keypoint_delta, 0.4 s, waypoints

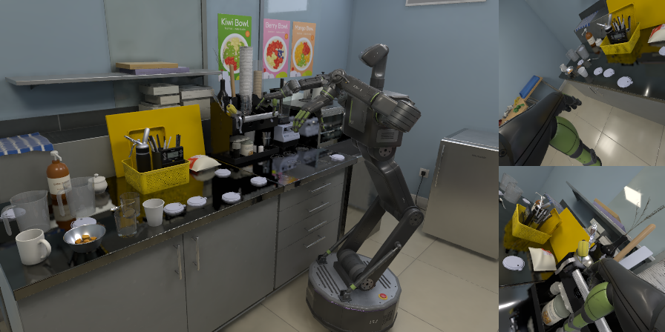R 103 378 2061, -34 94 10, -94 -34 3, 65, tips 15 -8 124, 15 101 125, 6 43 74, -10 40 66, -21 39 59. L 247 318 1362, 0 100 0, 98 0 18, 96, tips 15 12 123, 21 -106 124, 4 -106 125, -13 -107 122, -28 -104 102. Base. Camera 707, 1 33 94, 100 -2 0

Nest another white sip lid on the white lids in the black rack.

R501500500495498500503501499t500500500i500500500m500500500r500500500l500500499 L501500500 B584554477
